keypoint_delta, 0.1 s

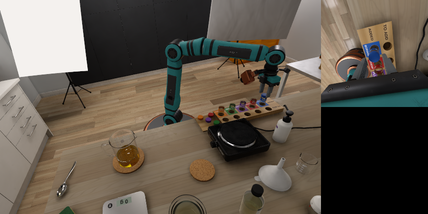R 542 592 856, 0 100 0, 23 0 -97, 44. Base. Camera 1603, -7 59 81, 99 12 0

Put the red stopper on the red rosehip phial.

R450485497514503490514496490 B500500500
